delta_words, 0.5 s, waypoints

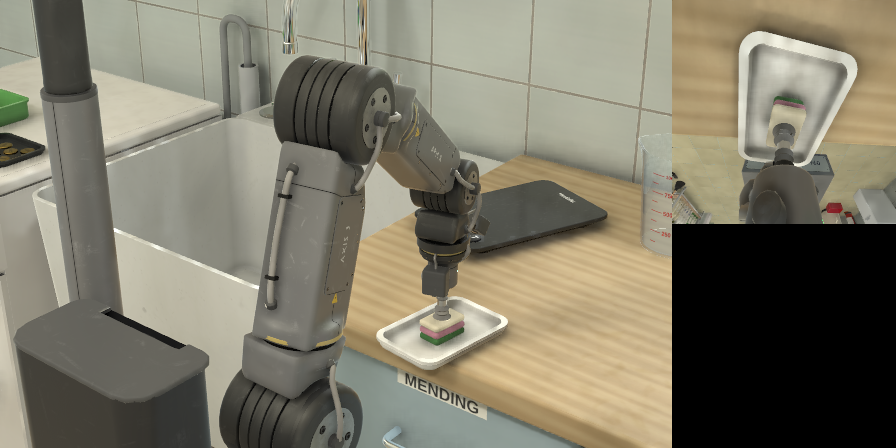R 127 758 1326, 0 100 0, 92 0 -39, 40. Camera 789, -1 42 91, 100 2 0

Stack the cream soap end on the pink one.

R left 7 up 63 near 12 tipaway 0
